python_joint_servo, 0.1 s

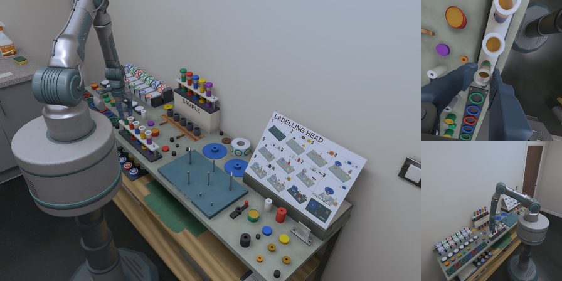R joints -39 54 116 -2 9 -46, 390 290 989, 1 0 -100, -100 5 -1, 29. Torso joints 470. Base. Camera -286 -1028 1902, 57 56 -60, 71 -70 2
arm.servo_j([-0.681, 0.945, 2.021, -0.027, 0.165, -0.810])
arm.gripper.move(0.029)
torso.move(0.470)
base.move(0.000, 0.000, 0.000)

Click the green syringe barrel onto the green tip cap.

arm.servo_j([-0.678, 0.947, 2.018, 0.007, 0.175, -0.848])
arm.gripper.move(0.042)
